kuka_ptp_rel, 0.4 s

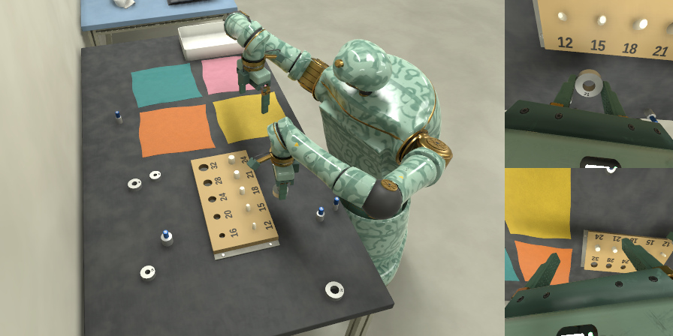R joints 150 51 -88 116 -104 138 -161, 421 -220 234, 0 0 -100, 0 100 0, 110. L joints 128 19 -89 100 147 -116 93, 503 38 110, -1 1 -100, -47 -89 0, 44. Torso joints 124. Base. Camera 1055 689 1078, -40 -57 -72, -82 57 0

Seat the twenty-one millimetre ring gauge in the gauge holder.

R: PTP_REL {A1 0.07, A2 0.02, A3 0.02, A4 0.01, A5 0.01, A6 0.05, A7 -0.02}
L: PTP_REL {A1 -1.51, A2 -14.51, A3 1.24, A4 -16.45, A5 -0.89, A6 -1.92, A7 -3.44}
L: GRIP(34.2)
